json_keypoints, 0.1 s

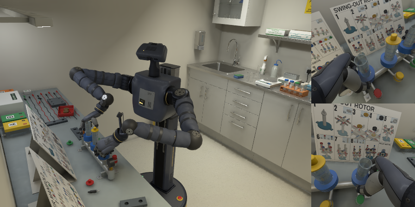R 501 -88 108, 27 31 -91, 74 -67 -1, 31, tips 15 15 124, 15 80 125, 6 43 65, -10 41 57, -22 41 52. L 566 115 108, -20 -35 -91, -88 48 1, 32, tips 15 -14 124, 14 -79 125, 6 -44 65, -9 -41 57, -21 -40 53. Base. Camera 1217 929 793, -73 -57 -38, -63 78 4
{"right": {"points": [468.4, -124.7, 217.0, 482.4, -70.4, 107.8, 520.4, -105.0, 107.5], "thumb": [14.6, 15.4, 124.1], "index": [15.1, 80.3, 125.1], "middle": [6.4, 43.2, 64.5], "ring": [-9.7, 41.4, 57.0], "little": [-21.5, 40.5, 52.4]}, "left": {"points": [589.6, 157.3, 217.7, 542.7, 127.3, 108.3, 588.5, 102.4, 107.8], "thumb": [15.3, -14.4, 124.2], "index": [14.2, -79.4, 125.1], "middle": [6.2, -43.8, 65.0], "ring": [-9.5, -41.0, 57.4], "little": [-21.2, -40.1, 52.6]}, "base": [0.0, 0.0, 0.000]}

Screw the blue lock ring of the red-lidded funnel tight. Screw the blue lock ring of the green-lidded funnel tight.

{"right": {"points": [455.5, -106.4, 217.1, 492.2, -69.4, 107.5, 507.6, -102.8, 107.5], "thumb": [16.5, 33.0, 121.2], "index": [16.7, 61.3, 122.1], "middle": [6.4, 44.3, 62.8], "ring": [-10.7, 42.3, 56.3], "little": [-21.5, 41.4, 50.6]}, "left": {"points": [606.0, 143.5, 217.5, 555.6, 128.5, 108.0, 578.9, 99.1, 107.7], "thumb": [16.1, -31.6, 121.4], "index": [16.5, -60.1, 122.3], "middle": [6.2, -44.8, 63.0], "ring": [-10.5, -42.0, 56.4], "little": [-21.0, -40.6, 51.4]}, "base": [0.0, 0.0, 0.001]}
